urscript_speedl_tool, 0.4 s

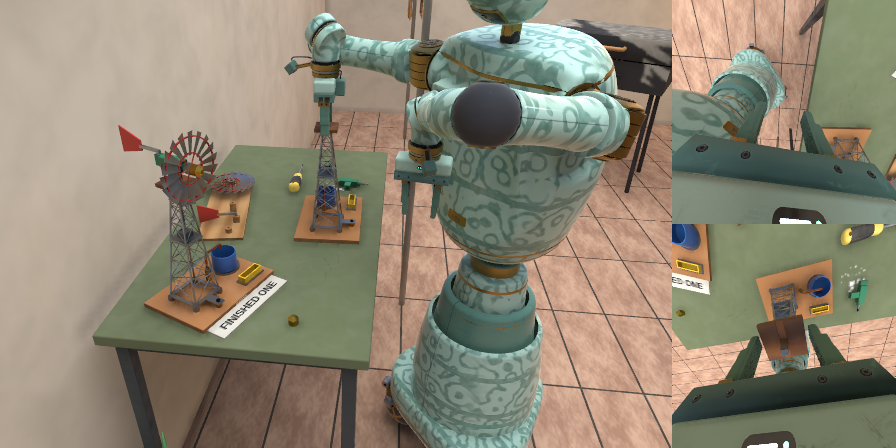R -21 437 1200, 1 100 0, 7 0 100, 66. L 179 537 962, 0 100 -2, -96 0 28, 50. Base. Camera 729, 0 51 86, 100 0 0

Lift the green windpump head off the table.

speedl(in_tool([0.016, 0.004, -0.051, 0.01, -0.01, 0.00]), a=5) # right
rq_move(102) # right
speedl(in_tool([0.000, 0.000, 0.000, 0.00, 0.00, 0.00]), a=5) # left
rq_move(140) # left
set_base([0.000, 0.000, 0.000])
